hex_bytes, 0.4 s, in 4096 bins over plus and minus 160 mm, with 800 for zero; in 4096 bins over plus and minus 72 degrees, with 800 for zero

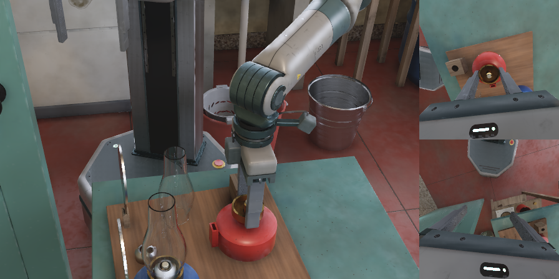R -238 568 1042, 0 100 0, 97 0 -24, 128. L 81 725 706, 0 100 0, 17 0 -99, 58. Camera 1604, 1 63 78, 100 -2 0

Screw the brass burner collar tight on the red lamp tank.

8008008008008008000008047F48027FF8019E3A04
